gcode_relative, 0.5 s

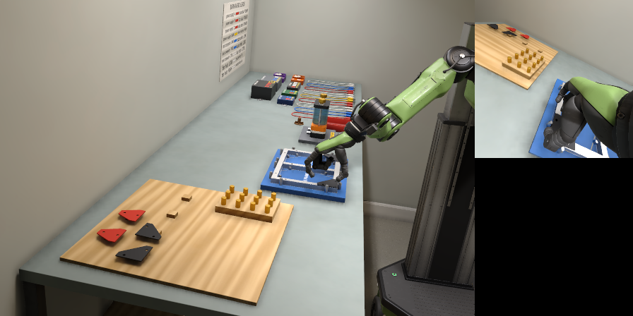R 543 -567 62, 18 -1 -98, -10 -100 -1, 38, tips 15 10 115, 15 83 115, 6 44 74, -10 40 66. Base. Camera 1828 -634 592, -92 -13 -36, -17 98 7

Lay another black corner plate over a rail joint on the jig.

G91 G1 X0.0 Y0.0 Z0.0 A0.0 B0.0 C0.0 S38.3
M100 (base) 99.8 -2.9 -3.4
